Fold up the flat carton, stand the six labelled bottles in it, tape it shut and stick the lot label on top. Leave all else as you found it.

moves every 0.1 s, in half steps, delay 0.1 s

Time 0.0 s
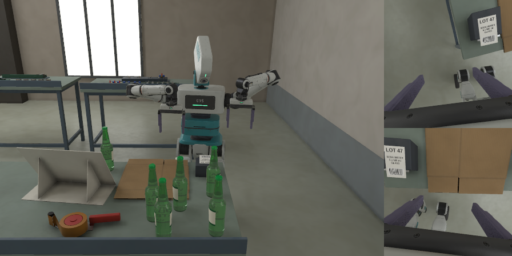C520 R473661680500600500400500510128e409606718 L575650676500600500400500510128e630582726

hold
R500496500 L500496500
R500488500e500486500 L500486500e500486500
R500474500e500472500 L500474500e500472500
R500462500e500462500 L500464500e500462500
R500454500e500458500 L500454500e500458500
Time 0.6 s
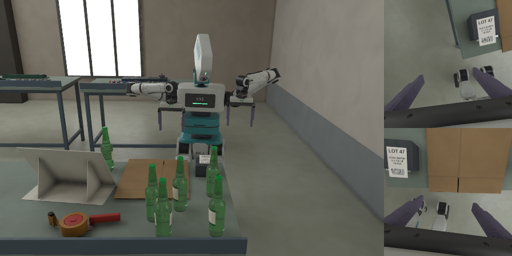C520 R473656680500600500400500510128e409602718 L575646676500600500400500510128e630579727

R500448500e502454500 L500448500e498454502
R500454500e500456500 L500454500e498458502
R500460500e500460500 L500460500e500460500
R500460500e500460500 L500460500e500460500
R500460500e500460500 L500460500e500460500
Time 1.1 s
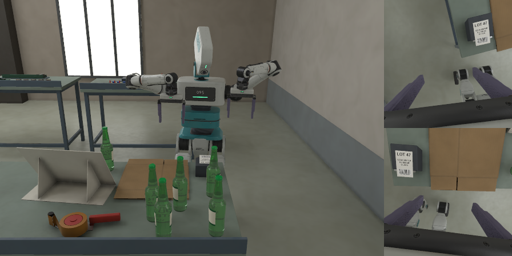C520 R473643680500600500400500510128e409591718 L575633676500600500400500510128e630568727

R500460500e500460500 L500460500e500460500
R500460500e500460500 L500460500e500460500
R500462500e500462500 L500462500e500462500
R500464500e500464500 L500464500e500462500
R500464500e500462500 L500464500e500462498
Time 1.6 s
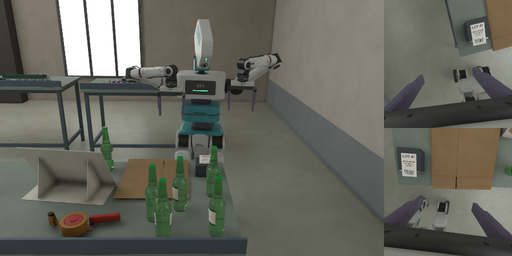C520 R473631680500600500400500510128e409577718 L575621676500600500400500510128e630554727

R500460500e500460500 L500460500e500460500
R500462500e500462500 L500462500e500460500
R500468500e498464500 L500468500e500462498
R500478500e498470500 L500478500e503470496
R500490500 L500490500e502484498
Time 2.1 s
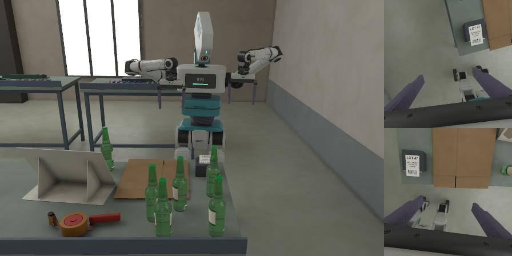C520 R473622680500600500400500510128e409567718 L575611676500600500400500510128e630544727

L500498500
hold
hold
hold
E494500
E477502
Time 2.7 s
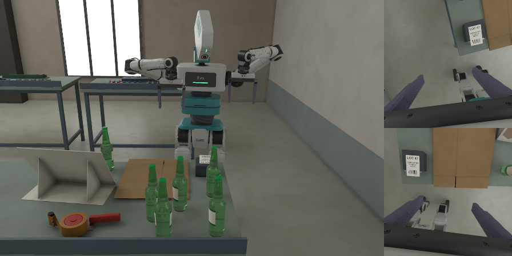C520 R473622680500600500400500510128e409567718 L575611676500600500400500510128e630544726

E458503
E451504
E463503
hold
hold
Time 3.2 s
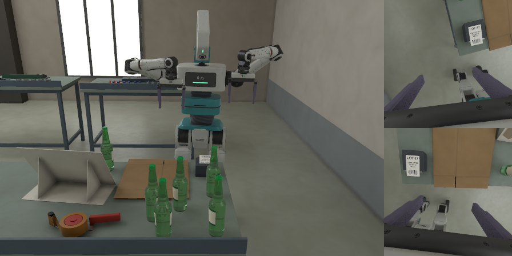C520 R473622680500600500400500510128e409567718 L575611676500600500400500510128e630544726

hold
hold
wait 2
R524502506506504490468 L502522504494502502460
R552506512514508478500 L508546510486506506460
R578512518522514466500 L528568518478510514460
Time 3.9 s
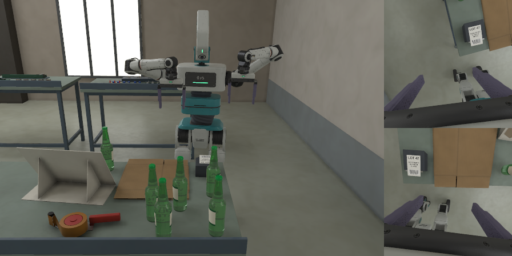C520 R476622681506600503401505512128e410569717 L575615676499600497401499511128e634547729

R592514518528518458500 L544582522472512520500
R582514512528520462500 L540578520474514520460
R564514506524520468500 L530568514480512516460
R554514502524520472500e498534494 L524564512484510516460
R554512498526522470500e500534494 L514572510486510516460
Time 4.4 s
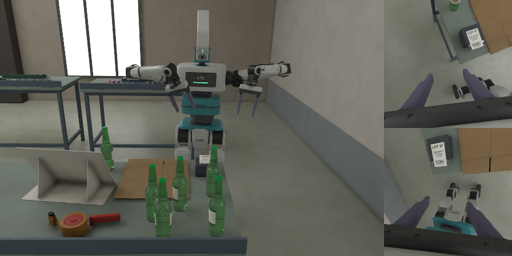C520 R496626683537591520410530531096e411578713 L584633681482596477403487523067e653576744

R560512496528526468500 L506586508486512518460e490682560
R558514490532532468500 L490594506488512516472e476656564
R558512484536538466500 L466598504492508514500
R556510480536540466500 L448594500494506510500
R546506476534538470500 L438578496e498508484
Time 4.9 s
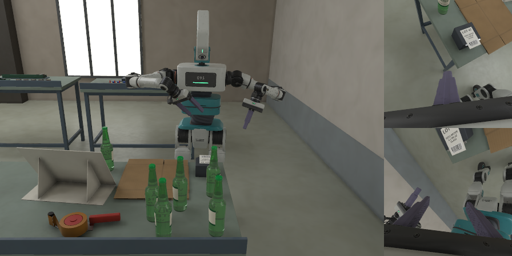C520 R513630681572564528438540568096e409593713 L581659683463588469410475535000e651619760

R540504474532536472500 L434566496500498502500e482538462
R538504468534540474500 L424560494502496500500e454590452
R534502462536544474500 L410558492502496496500e430610440
R528498454538548472500 L402554492502494492500e412606432
R522498450538550472500 L398548494504492490500e396598432
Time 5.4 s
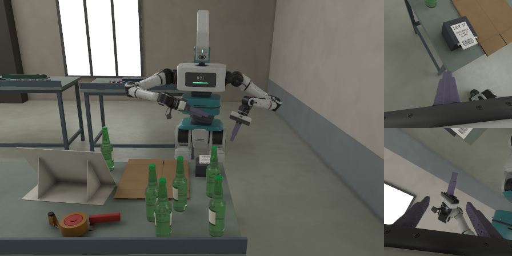C520 R523631673592538515474526593096e408604716 L562676681463588469410475534000e642635750

R516500446540550474500 L396544498504492488500
R510498440540550476500 L394540498502492486500
R500498436540552478500 L392536498502490484500
R492500434540552478500 L392534498502490482500
R484502432542552478500 L394534500500490482500
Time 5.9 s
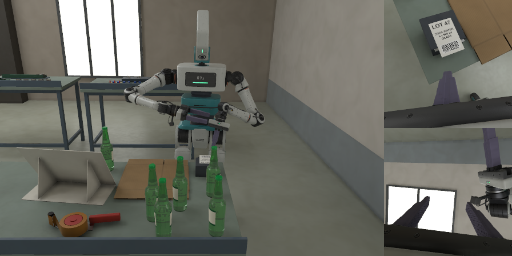C520 R526630657596515478524489596096e405613721 L533688681478592469405486526000e610656732

R480504430542552478500 L396534502498490484500
R472504430542552478500 L414530504498492488500
R466506432544552480500 L440526504498496492500
R458510432544552480500 L468516502
R454514436546550480500e510476482 L490506500
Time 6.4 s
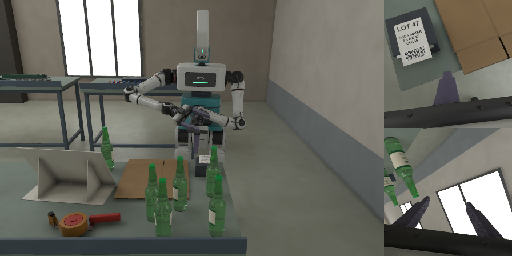C520 R520632638578514439557446561096e405610720 L509697681494594467402500518000e580660725

R450518440548548480500e512472480
R450520448548548482500 L502500500500500500500
R450518454550548482500
R452518462554546480500
R456514468554542480500
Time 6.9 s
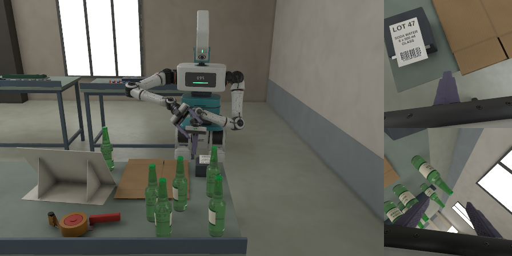C520 R506636623549535420559419501096e409602714 L507697681494594466402500518000e579660725

R464512478556540482500
R472508488558538482500
R480504496558536482500
R488500506560532482500
R496494516560528484500
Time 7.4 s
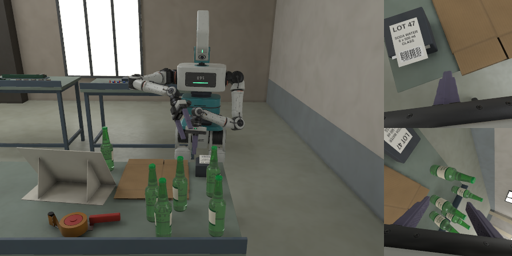C520 R496639618529571436529430435096e418587706 L507697681494594466402500518000e579660725

R504490526560526484500
R510488538562524484500
R516486552562522486500
R520486564560518486500
R518490562550512488500
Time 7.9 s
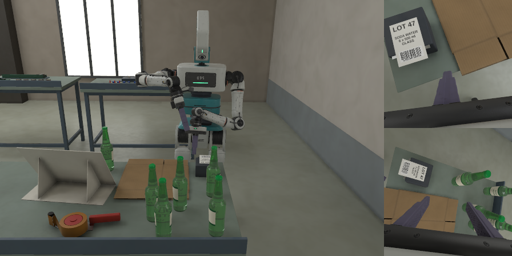C520 R499636628531592478502476403096e432583700 L507697681494594466402500518000e579660725

R514494552538508492500e524494492
R508496532522504496500
hold
hold
hold
